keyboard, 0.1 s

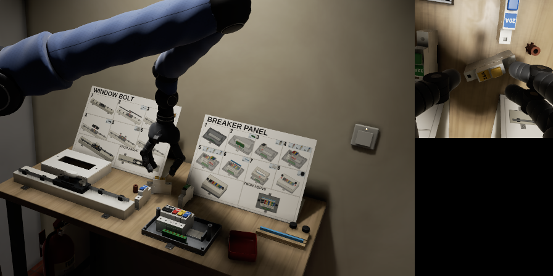R -93 716 1350, -1 100 1, -94 -1 33, 55, tips 0 -39 176, 15 39 178, -15 38 178. Base. Camera 829, 4 40 92, 100 -9 0

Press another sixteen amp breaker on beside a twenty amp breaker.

> a1 f11 w5 q3 x1
